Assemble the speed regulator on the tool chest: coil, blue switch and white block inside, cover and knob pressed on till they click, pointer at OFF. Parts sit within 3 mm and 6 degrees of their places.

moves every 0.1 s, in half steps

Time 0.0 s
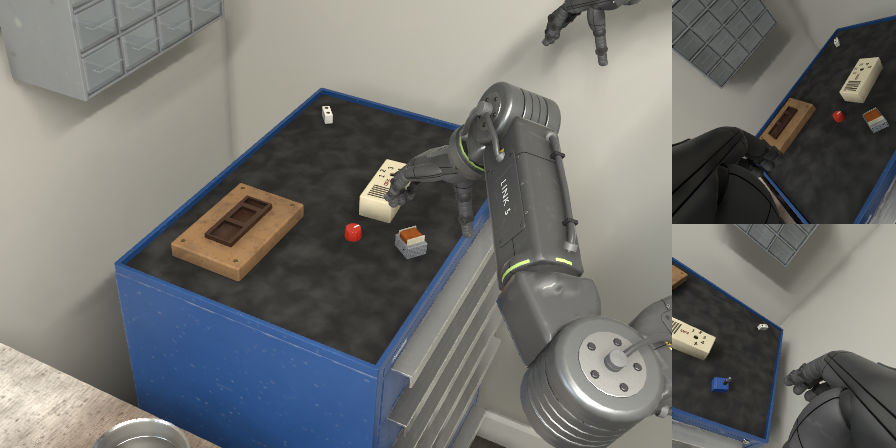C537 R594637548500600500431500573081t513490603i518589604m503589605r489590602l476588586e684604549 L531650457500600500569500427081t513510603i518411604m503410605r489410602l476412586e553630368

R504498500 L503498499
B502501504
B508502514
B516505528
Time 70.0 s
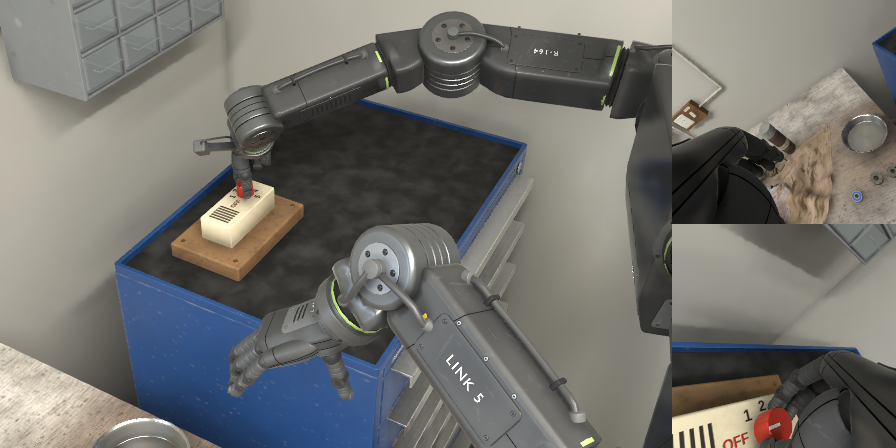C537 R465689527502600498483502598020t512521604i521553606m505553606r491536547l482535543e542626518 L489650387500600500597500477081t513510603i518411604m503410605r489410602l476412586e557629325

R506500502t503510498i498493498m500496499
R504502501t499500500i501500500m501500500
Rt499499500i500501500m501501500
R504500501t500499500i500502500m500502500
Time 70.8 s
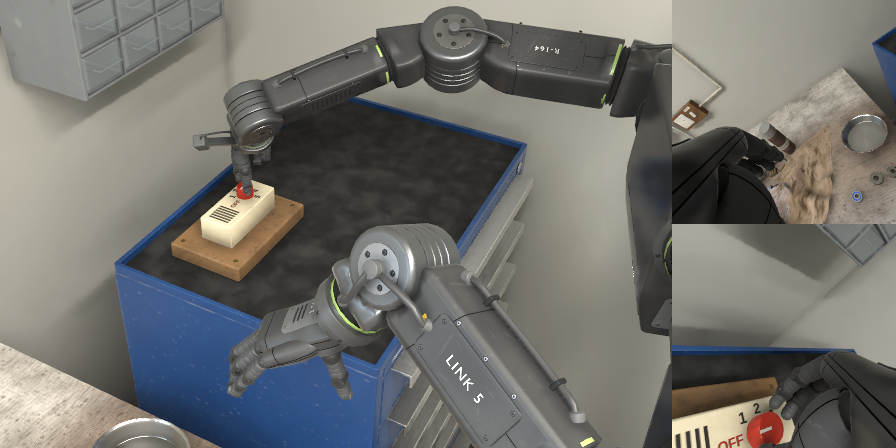C537 R465686527502600498482502598029t511517605i521558606m506558606r491536547l482535543e542623519 L489650387500600500597500477081t513510603i518411604m503410605r489410602l476412586e557629325

R538414495t501495500r500498506l500499503e520404520
R561414490l501498503e533392531
R587420485r500500503l501499503e547386541
R602428482r500500503e558390540
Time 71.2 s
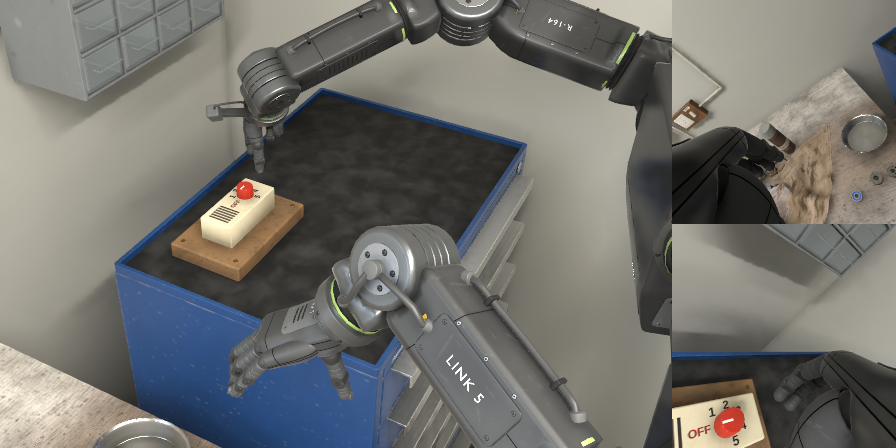C537 R472672525501600498482502598043t512512605i520567606m506567606r491534553l482533547e547606524 L489650387500600500597500477081t513510603i518411604m503410605r489410602l476412586e557628325

R607438482r500500502e560402535
R600446483l500500501e555416524
R582460485r500500501l500500501e545432510
R561472490e532444499
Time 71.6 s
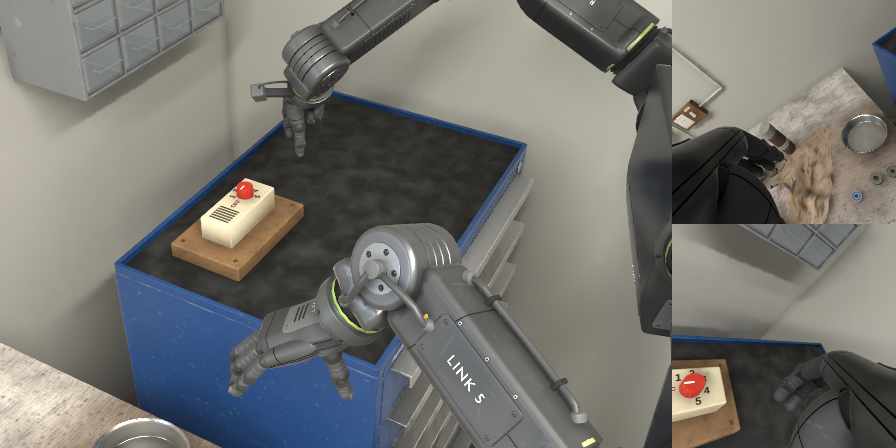C537 R487664522501600498482502598043t512511605i520567606m506567606r491534555l482533549e556591529 L489650387500600500597500477081t513510603i518411604m503410605r489410602l476412586e557629325

R538484495
hold
hold
R504498501500500500500
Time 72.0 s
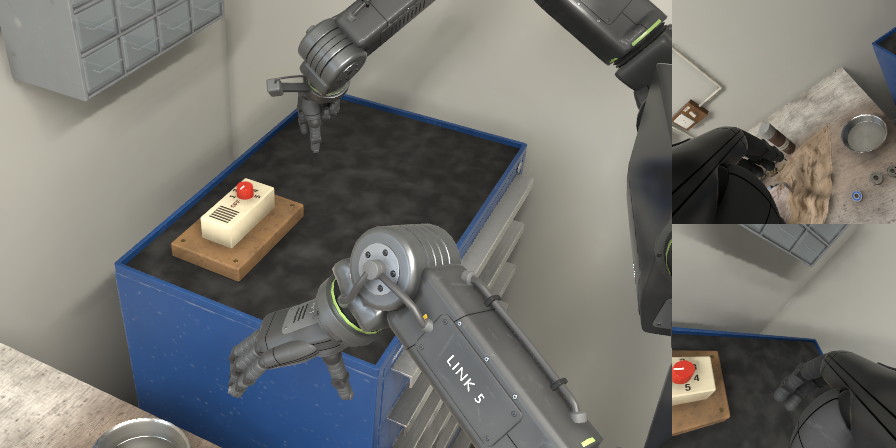C537 R492662521502600498483502598043t512511605i520567606m506567606r491534555l482533550e559586528 L489650387500600500597500477081t513510603i518411604m503410605r489410602l476412586e557629325

R504498501
hold
hold
hold
hold
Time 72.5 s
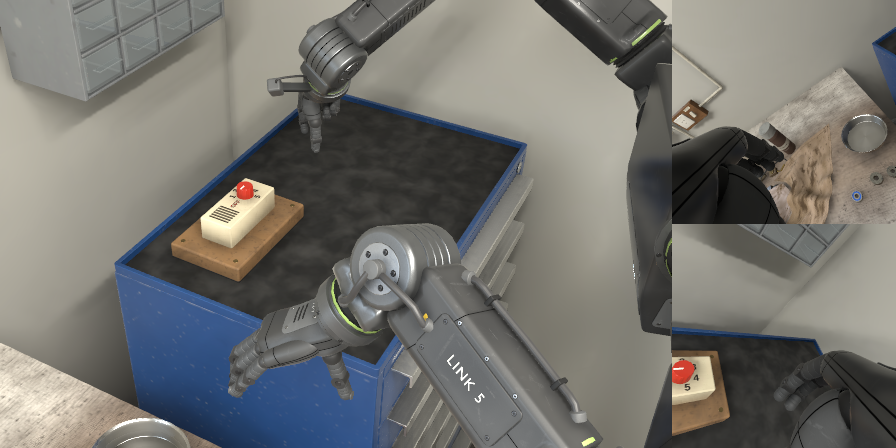C537 R492662521502600498483502598043t512511605i520567606m506567606r491534555l482533550e559586528 L489650387500600500597500477081t513510603i518411604m503410605r489410602l476412586e557629325

hold
hold
hold
hold
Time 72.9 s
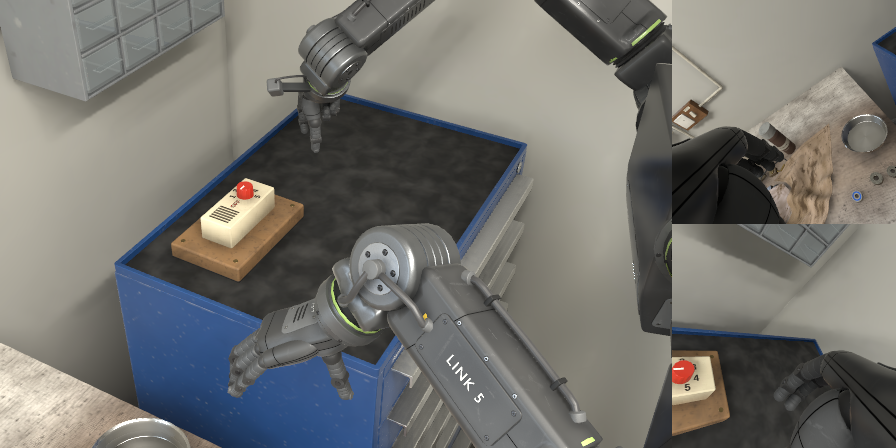C537 R492662521502600498483502598043t512511605i520567606m506567606r491534555l482533550e559586528 L489650387500600500597500477081t513510603i518411604m503410605r489410602l476412586e557629325

hold
hold
hold
hold
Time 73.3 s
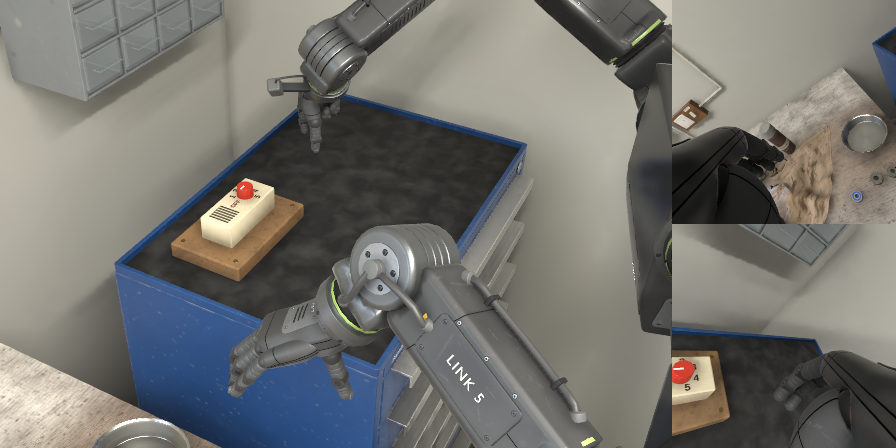C537 R492662521502600498483502598043t512511605i520567606m506567606r491534555l482533550e559586528 L489650387500600500597500477081t513510603i518411604m503410605r489410602l476412586e557629325

done
